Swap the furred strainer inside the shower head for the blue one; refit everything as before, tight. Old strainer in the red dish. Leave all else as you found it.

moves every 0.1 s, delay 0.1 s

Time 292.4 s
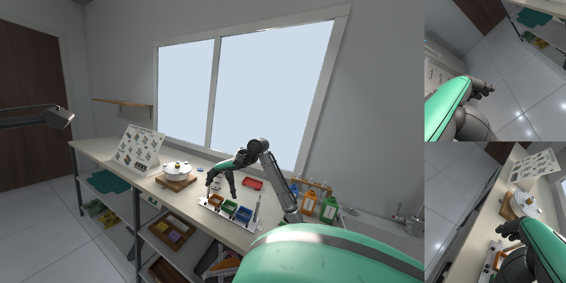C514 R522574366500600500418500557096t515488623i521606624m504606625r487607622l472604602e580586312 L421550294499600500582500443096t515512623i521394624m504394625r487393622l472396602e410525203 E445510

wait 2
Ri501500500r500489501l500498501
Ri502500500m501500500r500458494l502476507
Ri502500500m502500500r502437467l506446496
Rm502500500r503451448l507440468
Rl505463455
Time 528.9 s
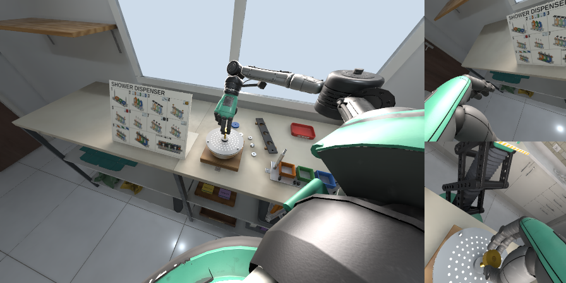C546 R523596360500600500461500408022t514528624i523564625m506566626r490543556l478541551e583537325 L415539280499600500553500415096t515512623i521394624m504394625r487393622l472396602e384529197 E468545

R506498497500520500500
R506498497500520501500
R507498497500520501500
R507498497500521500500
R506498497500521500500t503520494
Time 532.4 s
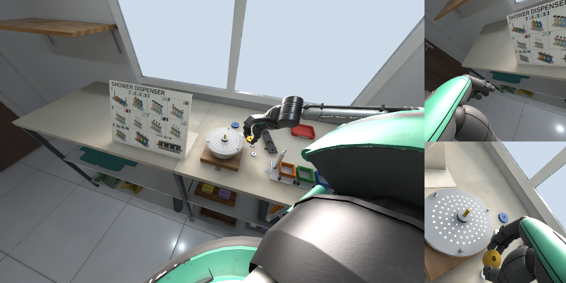C546 R546598349500600501476499597022t515528624i523564625m506566625r490543556l478541551e622526280 L415539280499600500553500415096t515512623i521394624m504394625r487393622l472396602e384529197 E468545

R505504497500520500500
R506507497500519500500
R510516494499515500500
R515528492499510500500
R517541491
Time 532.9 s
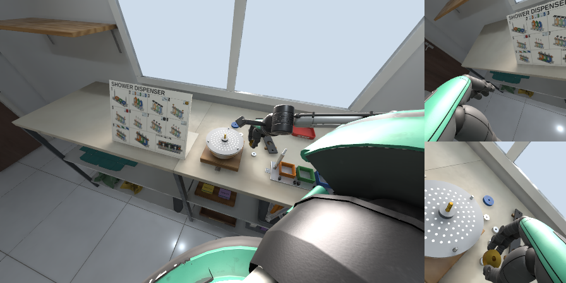C546 R550603347500600500507500600022t515528624i523564625m506566625r490543556l478541551e620528284 L415539280499600500553500415096t515512623i521394624m504394625r487393622l472396602e384529197 E468545

R516550492500502499500
R511551494
R505547496500500500500
R502538498
R501529499
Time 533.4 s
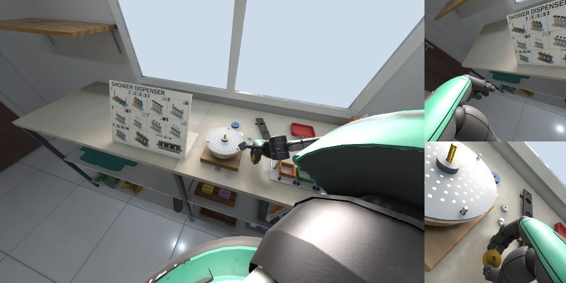C546 R555627344500600500510500600022t515528624i523564625m506566625r490543556l478541551e618530290 L415539280499600500553500415096t515512623i521394624m504394625r487393622l472396602e384529197 E468545

R500515500
hold
Rt502519495i499492498m500490497
Rt502521494i499491498m500489496
Rt502520494m500490496
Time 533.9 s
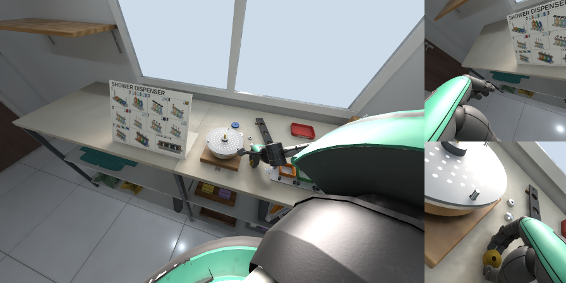C546 R555632345500600501510499600022t515528624i523564625m506565626r490543556l478541551e616532294 L415539280499600500553500415096t515512623i521394624m504394625r487393622l472396602e384529197 E468545

Rt501510498i499496499m500495499
R500499500t501500500i500500499m499500500
Rt500499500i500501500m500501500
Rt500499500i500502500m500502500
R500495500t500499500i500502500m500502500
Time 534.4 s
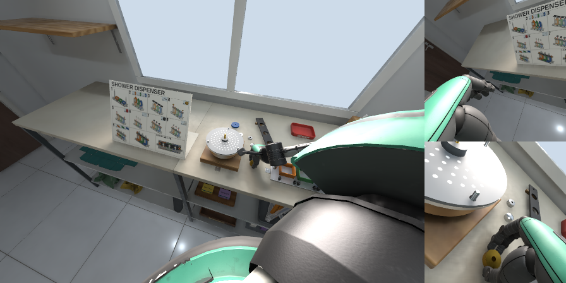C546 R555632345500600500510500600026t515526625i524565625m505567626r490543556l478541551e616532294 L415539280499600500553500415096t515512623i521394624m504394625r487393622l472396602e384529197 E468545

R500489500t500497500i500503500m500503500
R499474501500496500500t500492500i500509500m500508500r500499504l500499503
R497457502500489500500t500493500e514488469
R494444503501484500500t500496500m501504500r501497504l501498504e514485463
R489441505501483501500r500499505l501499504e511487467
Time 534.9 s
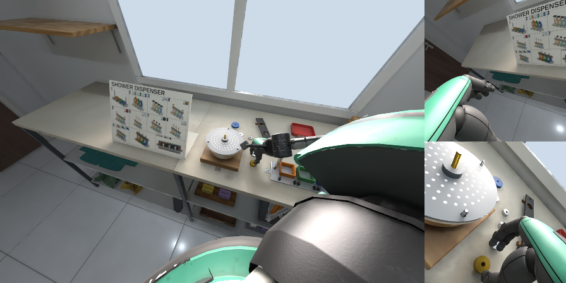C546 R554620345500600500500500600041t515519625i524574625m505575626r490542560l478540554e619529287 L415539280499600500553500415096t515512623i521394624m504394625r487393622l472396602e384529197 E468545

R482447508500483500500r500499505l501499504
R472453514500482500500r500501503l500500504
R462464519501482500500r500500502l500500502
R454476523501483500500
R449488525500483500500
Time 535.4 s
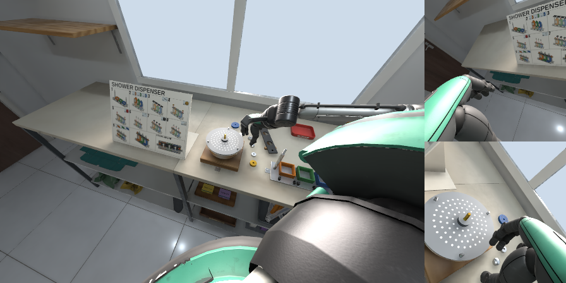C546 R541596351500600502470498595042t515518625i524575625m506575626r490540565l478539559e621526283 L415539280499600500553500415096t515512623i521394624m504394625r487393622l472396602e384529197 E468545

R448496525500482501500
R458509520501482501500
R475523511501483501500
R491533504501483500500
R499536501501483501500
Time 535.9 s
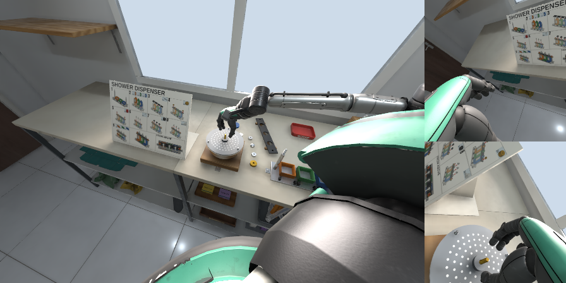C546 R521600360499600501443498582042t515518625i524575625m506575626r490540566l478539559e611533302 L415539280499600500553500415096t515512623i521394624m504394625r487393622l472396602e385529197 E468545

R502527500501487501500
hold
hold
R500500500
hold
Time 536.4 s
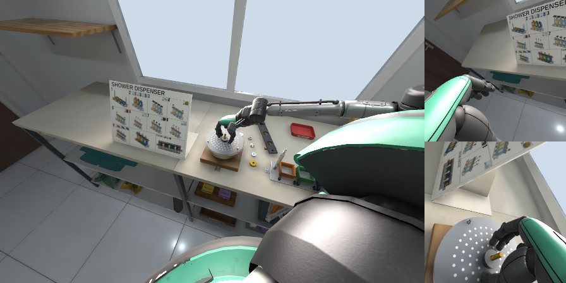C546 R521609361498600502431497573042t515518625i524575625m506575626r490540566l478539559e610534303 L415539280499600500553500415096t515512623i521394624m504394625r487393622l472396602e384529197 E468545

Rt500504500i500497500m500495500
Rt500506500i500495500m500494500
Rt500506500i500495500m500494500
Rt500506500i500495500m500494499
Rt500505500i500495500m500494500
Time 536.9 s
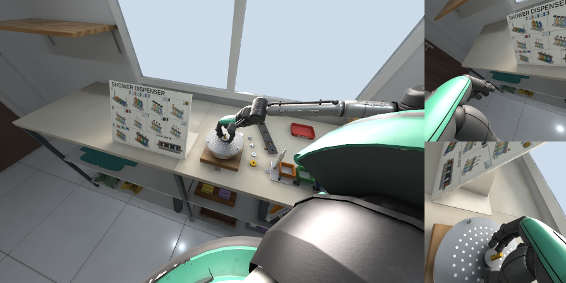C546 R521609361498600502432497573031t515523625i524570625m506569626r490540566l478539559e610534303 L415539280499600500553500415096t515512623i521394624m504394625r487393622l472396602e384529197 E468545

Rt500505500i500495500m500499500
Rt500506500i500495500
Rt500501499i500497500
Rt501509498i499497499m500493498
Rt502515496i499493498m500489497r500500497l501500497
Rm500491497
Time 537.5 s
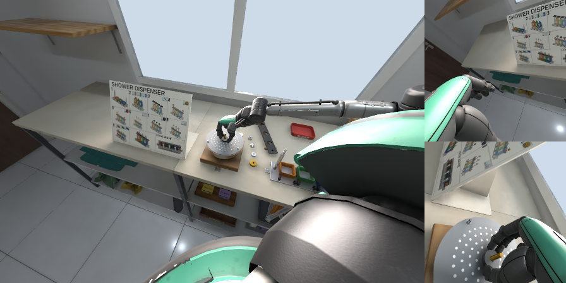C546 R521609361498600502432497573023t515527625i524565626m506566626r490540565l479539559e610534303 L415539280499600500553500415096t515512623i521394624m504394625r487393622l472396602e384529197 E468545

Rt501516496i499493498r500500497
Rm499492497r500500497l501500498
Ri499493498l501501498
Rt502516495m499491497r500500497l500500498
Rt502517495i499492498r500500497l500500498
R500492500l500500498
R500480500t502517495r500501498l500501498
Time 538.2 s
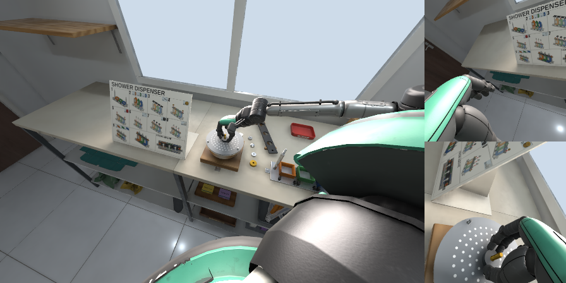C546 R521609361498600502432497573022t515528624i524565625m506565626r490540559l479539554e610534303 L415539280499600500553500415096t515512623i521394624m504394625r487393622l472396602e384529197 E468545

R500470500t502518494i498491497m500490496
R500467499l500501499
R514472503500504500500t502519494r499501499l500501499
R535482508500509500500t502520494i498490497m500489496
R552491512500514500500r500501499l500501499
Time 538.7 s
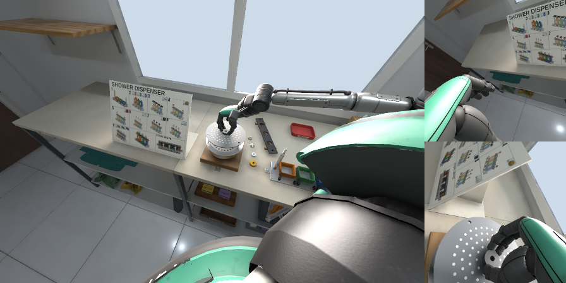C546 R523596361498600502433497574022t515529624i524565625m506565626r490541557l478541552e612532300 L415539280499600500553500415096t515512623i521394624m504394625r487393622l472396602e384529197 E468545

R558494513500516500500r500501499e517491468
R558498513500516500500i499490497r500502499e514494470
R557502513500516500500
R556508512500515500500
R555512512500515499500
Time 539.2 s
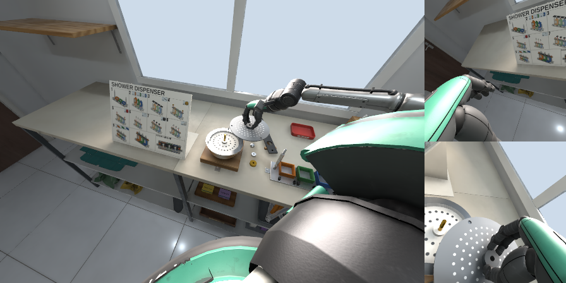C546 R550594367498600503454497589021t515529624i524564625m506565626r490543556l478542551e620527285 L415539280499600500553500415096t515512623i521394624m504394625r487393622l472396602e384529197 E468545

R555516512500515499500
R554517512500516500500
R555518507500516500500e503500489
R554519501500516500500
R553520494500516500500
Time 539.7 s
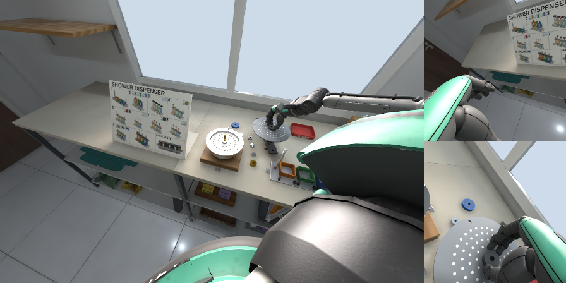C546 R578602373499600503480497598021t515529624i524564625m506565626r490543556l478542551e622524278 L415539280499600500553500415096t515512623i521394624m504394625r487393622l472396602e384529197 E468545

R553520488500515499500
R552520484500515499500t500520494
R552520483500515499500
R551521483500516500500e503504485
R550522484500516500500e503509487
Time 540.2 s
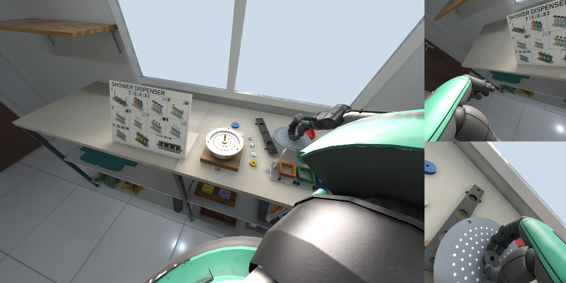C546 R605613368500600503507497600021t514529624i524564625m506565626r490543556l478542551e623523271 L415539280499600500553500415096t515512623i521394624m504394625r487393622l472396602e384529197 E468545

R538526488500515500500e502513494
R519531494500515500500
R504532498499515500500
R499528501500516499500
R498519501500512499500
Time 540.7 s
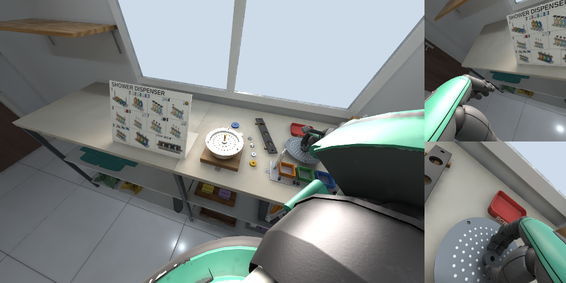C546 R620628363500600502536498593021t514529624i524564625m506565626r490543556l478542551e624533270 L415539280499600500553500415096t515512623i521394624m504394625r487393622l472396602e384529197 E468545

R499509500
hold
hold
Rt503520494
R500502500t502514496i498493498m500493497
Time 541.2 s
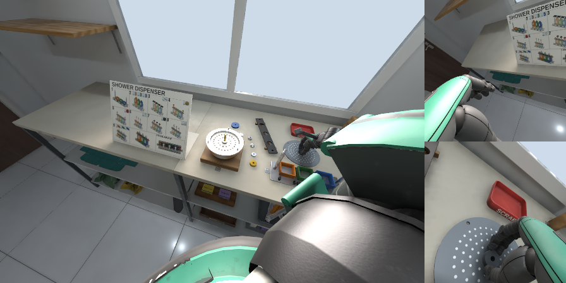C546 R620631363501600503543497590021t514528624i524564625m506565626r490543556l478542551e624534272 L415539281499600500553500415096t515512623i521394624m504394625r487393622l472396602e384529197 E468545

R500500500t501504499i500498499m500498499
R500499499t500499500i500501500m500501500
Rt500499500i500501500m500501500
R500498499t499499500i500502500m500502500
R500492500t500498500i500502500m500502500
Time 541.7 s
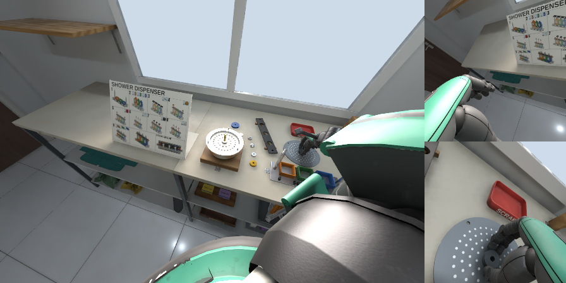C546 R620631363501600502543497590025t514526624i524566625m506566626r490543556l478542551e624534271 L415539280499600500553500415096t515512623i521394624m504394625r487393622l472396602e384529197 E468545

R497485500500499500500t500494500i500506500m500507500r500499502l500499501
R488473500500494500500i500506500r500498504l500498504
R475466500500489500500t501496500r500496505l501497504
R461468500500486500500r500499506l501499505
R451476499500486500500r500500504e500497496
